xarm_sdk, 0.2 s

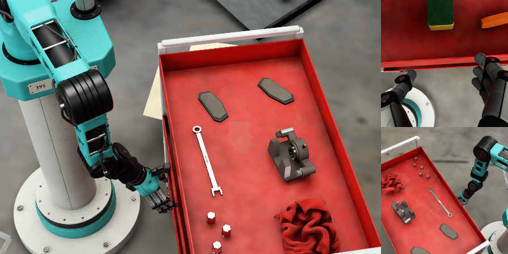R 414 229 593, 13 56 -82, 97 -23 0, 79, tips 0 -47 122, 19 46 123, 0 46 123, -19 46 123. Camera 1322 -54 2089, -58 23 -78, 37 93 0
arm.set_servo_cartesian([414.1, 228.9, 592.6, 179.9, -35.2, 76.7])
arm.set_gripper_position(631)
arm.move_thumb(0.0, -47.4, 121.6)
arm.move_index(19.3, 46.0, 123.2)
arm.move_middle(0.0, 46.0, 123.2)
arm.move_ring(-19.3, 46.0, 123.0)

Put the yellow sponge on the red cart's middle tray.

arm.set_servo_cartesian([403.8, 191.4, 593.6, 180.0, -34.9, 76.7])
arm.set_gripper_position(635)
arm.move_thumb(0.0, -47.2, 121.7)
arm.move_index(19.3, 46.1, 123.2)
arm.move_middle(0.0, 46.1, 123.1)
arm.move_ring(-19.3, 46.1, 122.9)
